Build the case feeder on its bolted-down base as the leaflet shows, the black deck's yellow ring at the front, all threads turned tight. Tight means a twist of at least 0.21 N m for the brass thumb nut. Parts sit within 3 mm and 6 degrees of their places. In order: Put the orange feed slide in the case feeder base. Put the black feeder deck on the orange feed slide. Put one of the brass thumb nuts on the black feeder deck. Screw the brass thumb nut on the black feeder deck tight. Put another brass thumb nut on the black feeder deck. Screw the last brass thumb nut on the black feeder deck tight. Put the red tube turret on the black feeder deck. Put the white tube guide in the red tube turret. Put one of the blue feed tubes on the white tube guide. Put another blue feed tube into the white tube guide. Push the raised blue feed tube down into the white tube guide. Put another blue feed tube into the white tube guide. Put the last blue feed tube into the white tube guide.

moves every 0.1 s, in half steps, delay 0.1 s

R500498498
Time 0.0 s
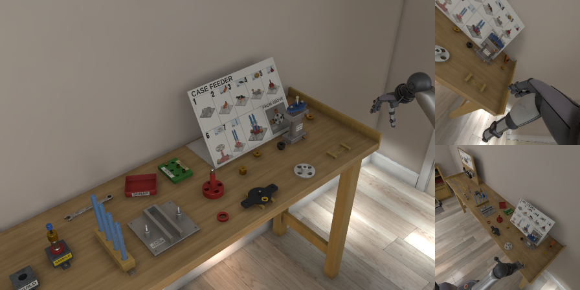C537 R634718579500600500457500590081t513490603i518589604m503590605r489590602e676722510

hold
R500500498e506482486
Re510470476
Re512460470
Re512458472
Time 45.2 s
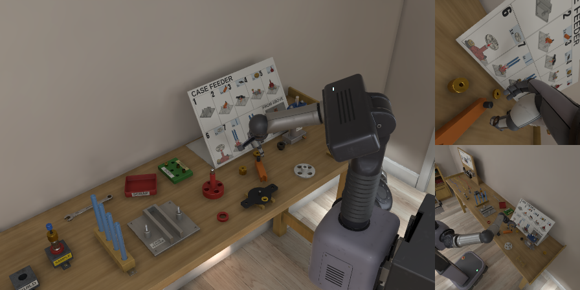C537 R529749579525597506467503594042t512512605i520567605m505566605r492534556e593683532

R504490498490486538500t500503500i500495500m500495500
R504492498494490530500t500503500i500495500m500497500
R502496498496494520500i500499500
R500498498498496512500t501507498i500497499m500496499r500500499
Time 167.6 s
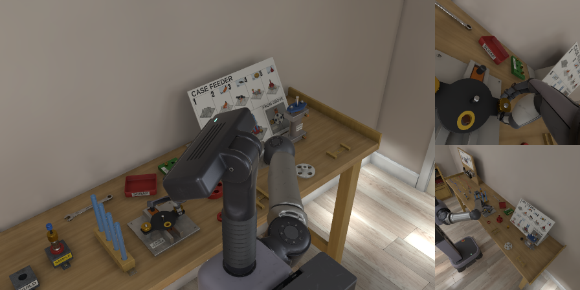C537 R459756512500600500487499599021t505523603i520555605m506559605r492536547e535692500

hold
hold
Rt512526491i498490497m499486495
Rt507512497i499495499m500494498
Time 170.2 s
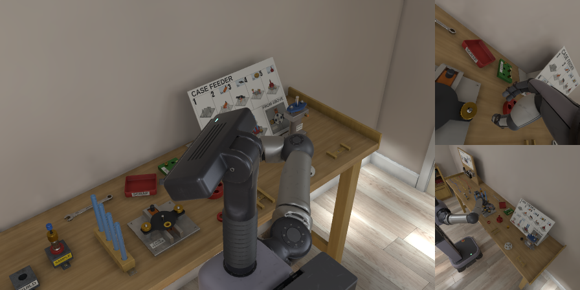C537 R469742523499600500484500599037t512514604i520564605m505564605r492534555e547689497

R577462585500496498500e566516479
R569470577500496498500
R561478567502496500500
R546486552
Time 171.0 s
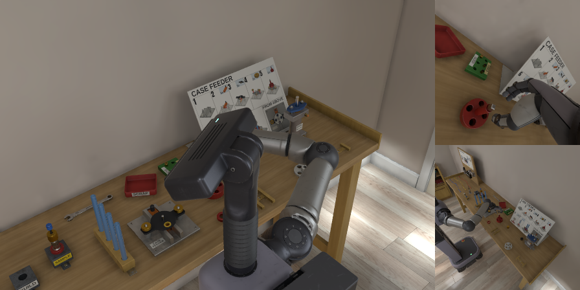C537 R488735544500600500480500598037t512514604i520564605m505564605r492534555e563693493

hold
hold
R496510498t500505500i500496500m500495500
R494526498498498500500
R494544498i500496500
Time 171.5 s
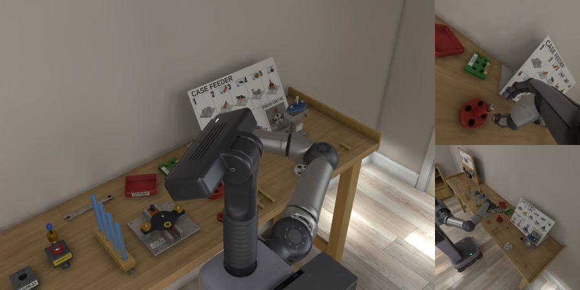C537 R488736545500600500480500598033t512516604i520562605m505562605r492534555e563693492

R494552500t501507499m500497499
R496554498t500501500m500499500
R498548498t501507499i500497500m500496499r500500499
R500540498t500498500i500501500m500501500r500499500
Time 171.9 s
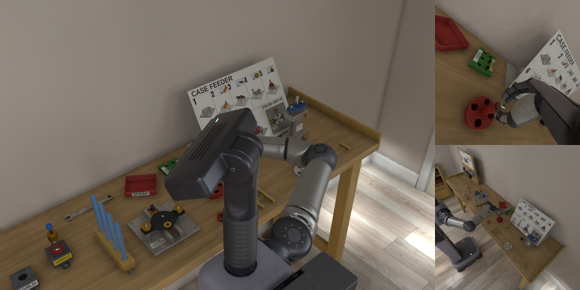C537 R487745545500600499479501598025t513521604i520559605m505559605r492534555e563694493

R500528498t500498501i500500501m500501501
R500516498i500501500m500502501r500500501
hold
hold
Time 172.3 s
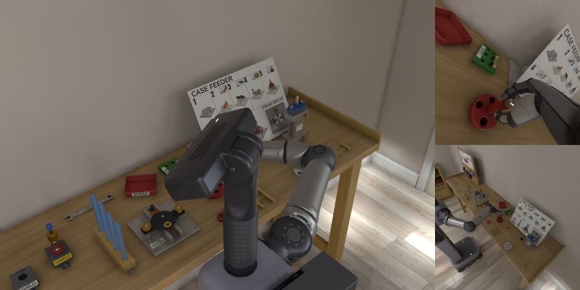C537 R487750545500600499479501598027t513520605i520559605m505559605r492534555e562696494

hold
Rt500506500i500497501m500496500
Rt500507500i500496501m500495500
Ri500495500m500495500
Rt500506500i500493500m500495500
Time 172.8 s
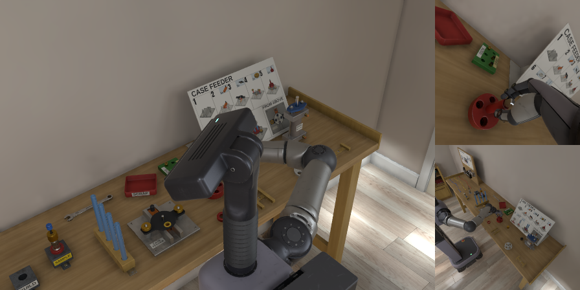C537 R487750545500600499479501598018t513525605i520556606m505555605r492534556e562696493

Rt500501500i500493500m500495500
Rt500502500i500497500m500499500
Rt500507498i500498499m500498499r500500499
Rt501512496i499497498m500497498r500500497
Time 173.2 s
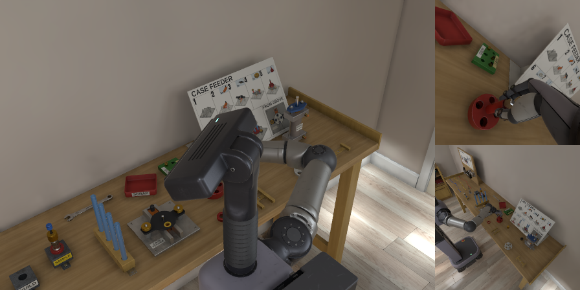C537 R487750545500600499479501598014t512525605i520552606m506553606r492534556e562696493

R498496498t501509497i499498498m500498498
R498484498t501507498
R496470496m500497499r500500498
R484456482502498500500i500496499r500500498
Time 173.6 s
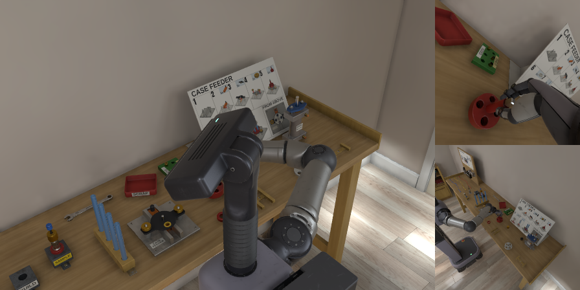C537 R487749545500600499479501598013t513528604i520553605m506554605r492534553e562696493

R468448464500494500500
R447444442500492500500m499496499r500500498e480482506
R433442427500490500500t501508498i499496499
R423442417500488500500t501509497i499495499m500495498r500500498
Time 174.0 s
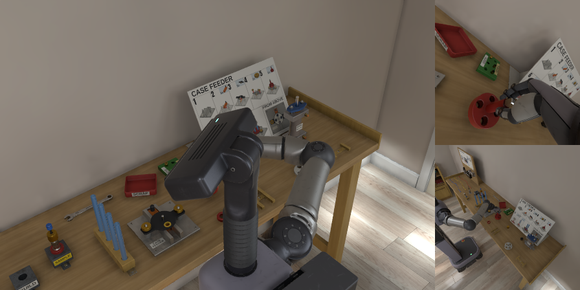C537 R481740538500600500476500597013t513527605i520553605m505553605r492534550e561693494

R417444413500488500500r500501498
R413456407500488500500
R411470405500488498500e430464511
R411484405500488500500r500501499e424474511
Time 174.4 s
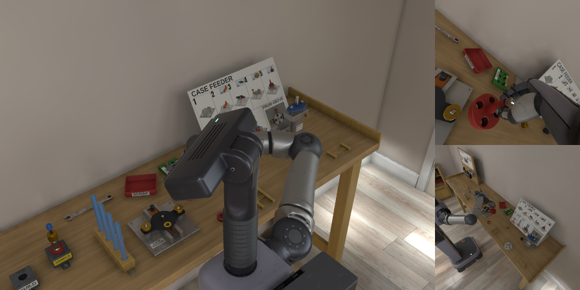C537 R467732523500600500469500595012t513528604i520552605m506553605r492535548e552687495

R413492407500488500500
R423498417500488500500
R437500429500490500500
R458508450
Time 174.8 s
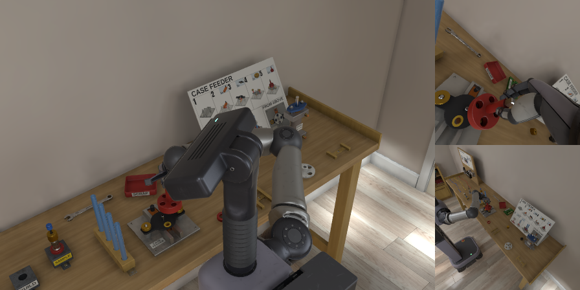C537 R453730508501600500462500593012t513528604i520552605m506553605r492536548e539682497

R474514470500496500500
R488514486
hold
hold
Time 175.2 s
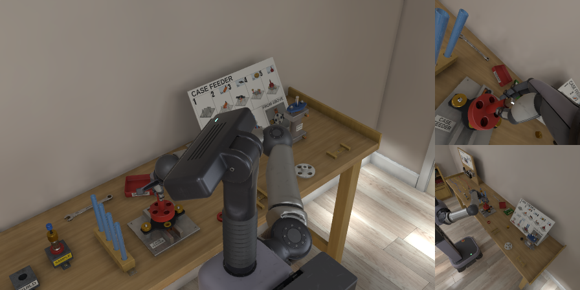C537 R448733503501600500460500592012t513528604i520552605m506553605r492536548e532680496

hold
R500498498
R500502500500502500500
R498506500500504500500
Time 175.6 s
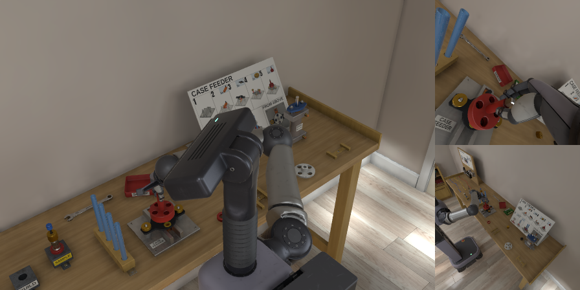C537 R448733503501600500460500592012t513528604i520552605m506553605r492536548e532680496

R498510500500506500500
R498510498
R500510498
R500510498
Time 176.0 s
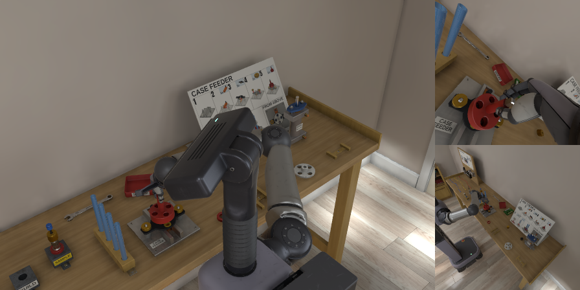C537 R448735503501600500463500593012t513528604i520552605m506553605r492536548e531681497

R500512498e500512504
R500512498
R500512498
R500510498
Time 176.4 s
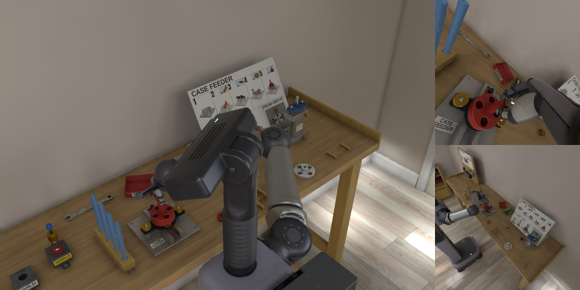C537 R448737503501600500463500593012t513528604i520552605m506553605r492536548e531682497

R498512498
R498510498
R498508496
hold
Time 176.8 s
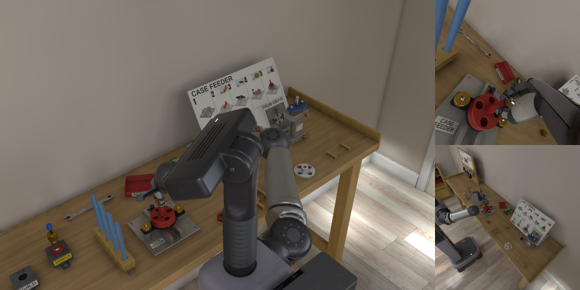C537 R448739503500600500463500593012t513527604i520552605m506553605r492536548e531683497

R500502498
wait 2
Rt501505499i499498499m500498499
Rt500501500i500501500m500501500
Rt500499500i500502500m500502500
Rt500498500i500503500m500503500
Rt500496500i500504500m500504500
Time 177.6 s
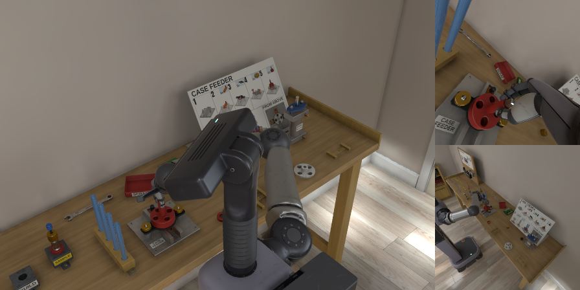C537 R448740503500600500463500593015t513526605i520553605m506554605r492536548e531683497

Rt500492500i500508500m500508500r500499502
Rt500492499i500507500m500506500r500499504
Rt500494500r500498505
Rr500499505
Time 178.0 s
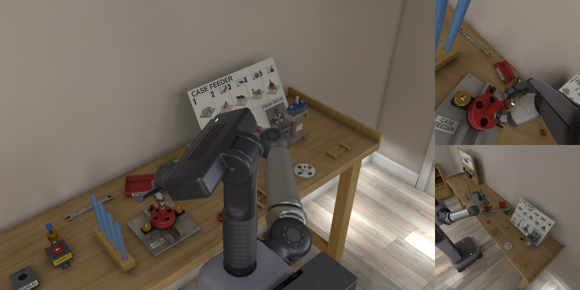C537 R448740503501600500463500593029t512519605i520560605m506561605r492535549e531683497

Rt500499500
R498492498r500500503
R500476498
R500454498
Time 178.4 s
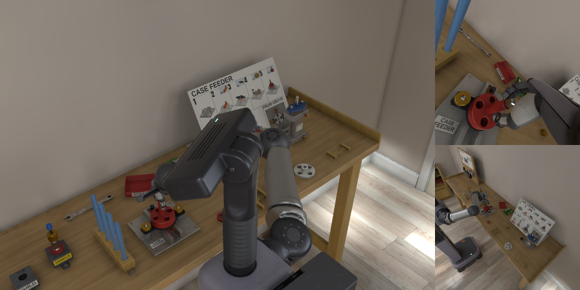C537 R448740503501600500463500593033t512516604i520562605m506562605r492534554e531683497

R500434498
R518434508500508500500
R552454526500522500500e542492496
R586482543500536500500e564510499
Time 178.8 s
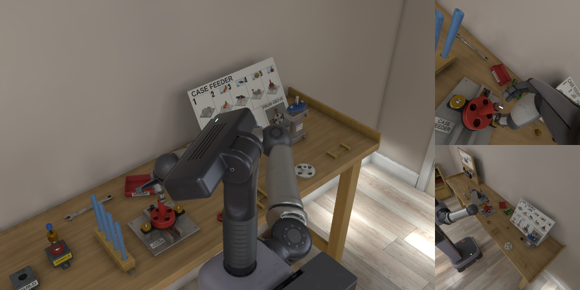C537 R449730503500600500464500593033t512516604i520562605m506562605r492534556e532679496

R608506555500546500500e578522499
R617518559500550500500e580526495
R617524559500552500500e580528491
R617524559500550498500e578532489
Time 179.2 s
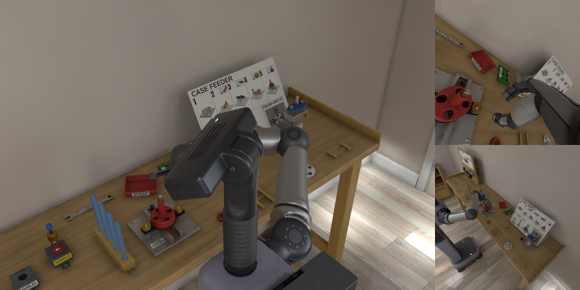C537 R466730512500600499487501599033t512516604i520562605m506562605r492534556e545682496

R619526559500550498500e574534485
R619526559502550498500e572538483
R619526559502552498500
R619526561500552500500
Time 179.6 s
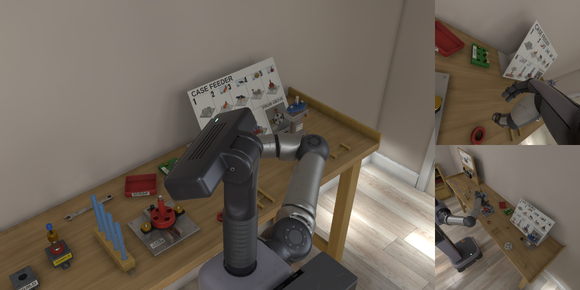C537 R486734523500600499518501598033t512516604i520562605m506562605r492534556e558688494

R619526561500550500500
R619526561500550498500
R619524559502550498500
R619524559502550498500
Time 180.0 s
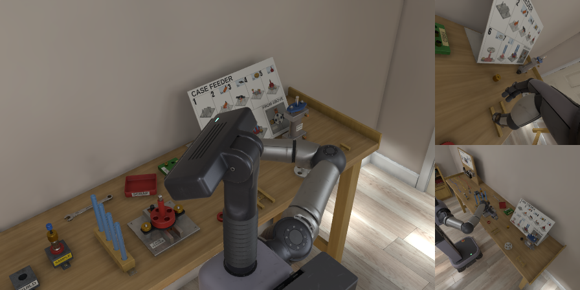C537 R507739535500600499547501588033t512516604i520562605m506562605r492534556e569694490

R619526559500550500500
R619526561500550500500
R619526561500552498500
R617524561502550498500
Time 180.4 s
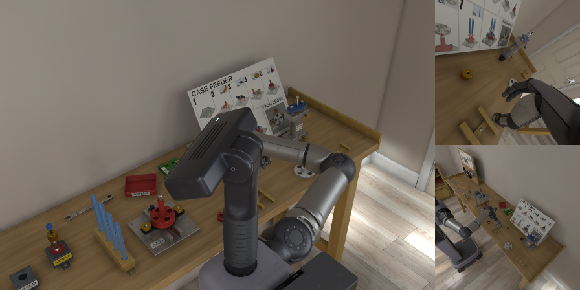C537 R528744546499600499571501570033t512516604i520562605m506562605r492534556e575699487

R617524561502550498500
R617524559502550500500
R615524559500550500500
R606522553500546498500e474500518
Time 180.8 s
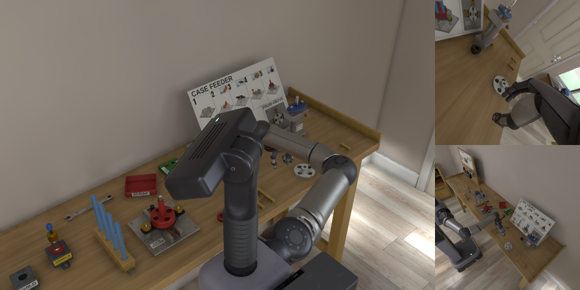C537 R549748557500600499589501545033t512516604i520562605m506562605r492534556e575700486

R592518547502538498500e468502524
R572514537502530498500
R552508528502522500500
R532504516502514500500
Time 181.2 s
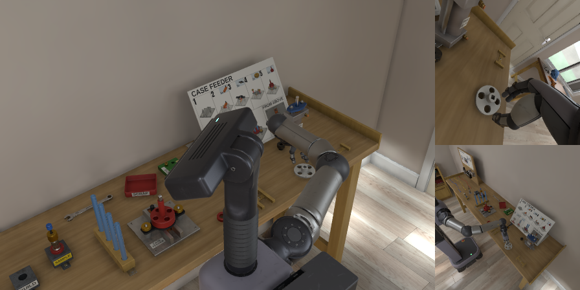C537 R566752566500600499598500522033t512516604i520562605m506562605r492534556e570700490

hold
R504500500
hold
hold
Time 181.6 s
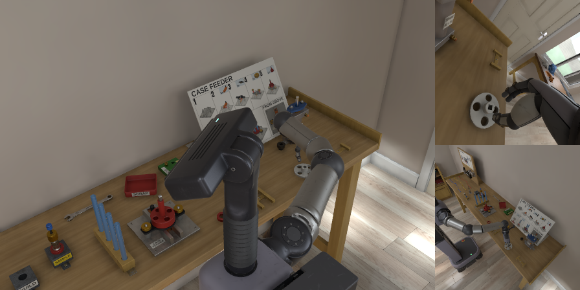C537 R570753568500600500599500516033t512516604i520562605m506562605r492534556e567699491

R498512502
R498528504500500498500
R498542504
R500546502
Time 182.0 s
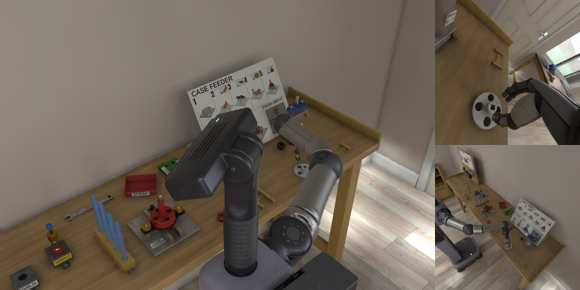C537 R570756569500600500599500516033t512516604i520562605m506562605r492534556e567700492

R498540502500500500500
R500530500
R500516498
hold
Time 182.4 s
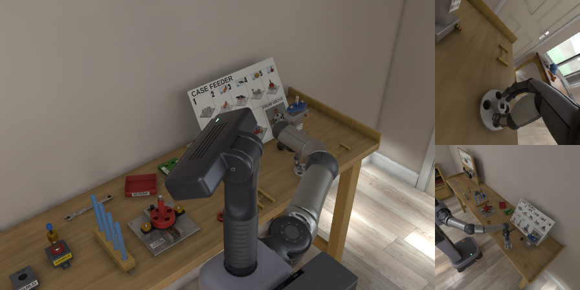C537 R570763570500600500599500515033t512516604i520562605m506562605r492534556e564702493

R498500498
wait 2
Rt500504500i500496500m500496500
Rt500505500i500495500
Rm500496500
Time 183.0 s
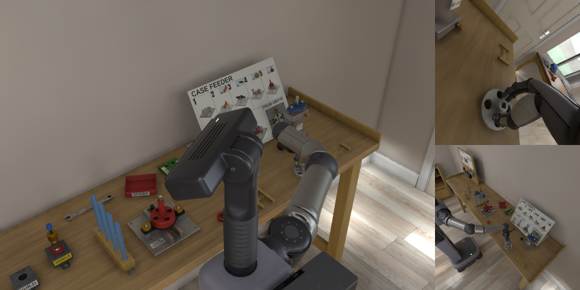C537 R570764570500600500599500515032t512517604i520561605m506561605r492534556e564702493

Rt500504500i500495500m500496500
Rt500504500i500495500m500496500
Ri500495500m500496500
Rt500499500i500495500m500495500
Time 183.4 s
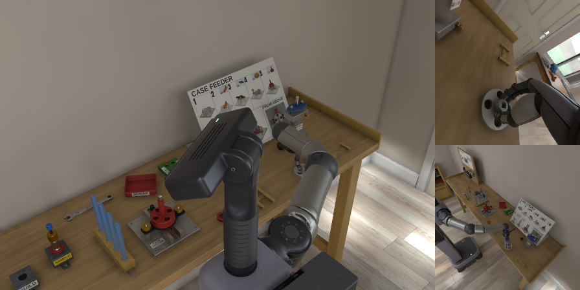C537 R570764570500600500599500515021t513522604i520555605m506556605r492534556e564702493

Rt500504499i499499499m499499499
Rt501510498i499497499m499498499r500500498
Rt502515496i499497498m499497498
R500496498i499495498r500500497
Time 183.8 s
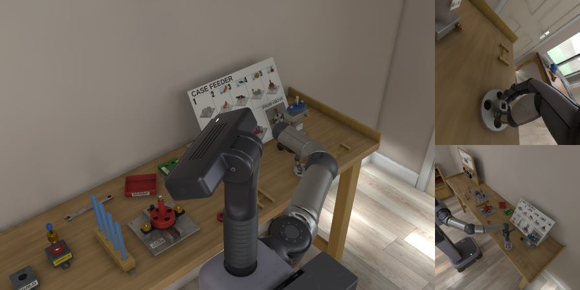C537 R570764570500600500599500515019t512522604i520553605m505554605r492534555e564702493

R500484498t501512497i499493498m500494498
R496468496r500500498
R480456486500494500500r500500498
R458450476500486500500r500500498
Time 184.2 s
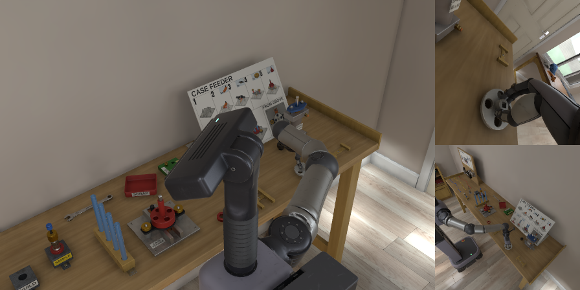C537 R570762570501600500599500516017t513524604i520554605m505554605r492534552e564701493

R432448463500474500500
R410448451500466500500r500500498
R395450443500462500500
R389454439500460500500
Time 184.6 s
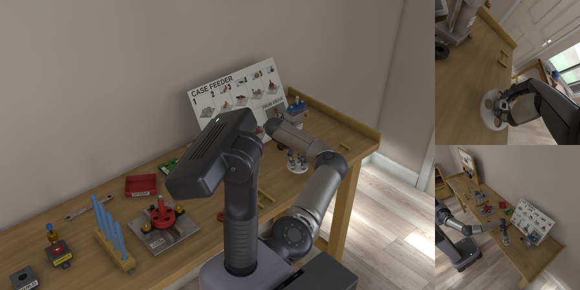C537 R560753564501600500596500528017t513524604i520553605m505554605r492534550e571699489

R385458439500460500500t500512496r500501498e514500490
R383464437498458500500e504502498
R383466437498458500500e496494502
R383468437498458500500
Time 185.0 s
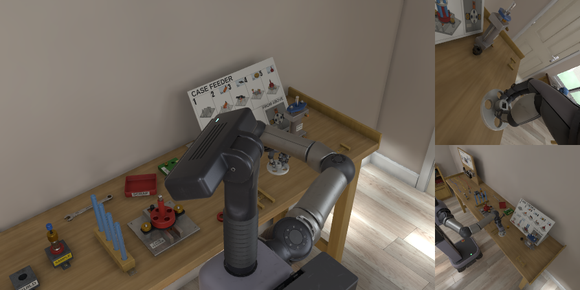C537 R541746554501600500586499551017t512524604i520553605m505554605r492535548e574699487

R383466437500458500500t501512497r500501499
R383466437500458502500
R383466437500458502500
R383466437498458502500
